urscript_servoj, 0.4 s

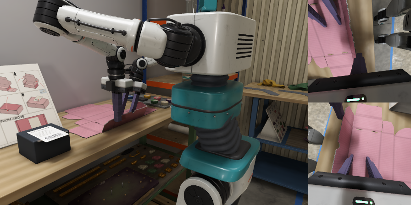R joints 87 30 -104 95 99 -52 -32, 459 -16 19, -1 43 -90, 100 2 0, 50. L joints 107 34 -116 119 94 -69 -7, 367 126 57, 0 0 -100, -100 -2 0, 0. Torso joints 389. Base. Camera -267 742 361, 57 -78 -26, -80 -59 1
servoj([1.5135, 0.5305, -1.8162, 1.6618, 1.7299, -0.9139, -0.5510]) # right
rq_move(155) # right
servoj([1.8627, 0.5936, -2.0311, 2.0847, 1.6491, -1.2024, -0.1305]) # left
rq_move(255) # left
set_torso([0.389])
set_base([0.000, 0.000, 0.0000])

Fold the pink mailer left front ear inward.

servoj([1.4968, 0.5179, -1.8280, 1.6421, 1.7191, -0.9055, -0.5538]) # right
servoj([1.8247, 0.6432, -2.0616, 1.9242, 1.6529, -1.1911, -0.3352]) # left
set_torso([0.387])
set_base([0.000, 0.000, 0.0001])
